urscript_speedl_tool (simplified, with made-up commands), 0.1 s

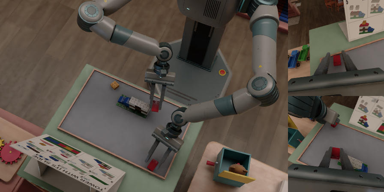R 70 1464 633, -11 76 -64, -99 -1 17, 30. L 57 1526 385, -44 68 -58, -80 0 60, 46. Base. Camera 2365, 1 91 42, 100 -1 0

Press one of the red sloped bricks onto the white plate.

right: speedl(in_tool([0.006, 0.029, -0.021, 0.44, 0.00, -0.53]), a=5)
right: rq_move(214)
left: speedl(in_tool([0.000, 0.000, 0.000, 0.00, 0.00, 0.00]), a=5)
left: rq_move(164)
set_base([0.000, 0.000, 0.00])
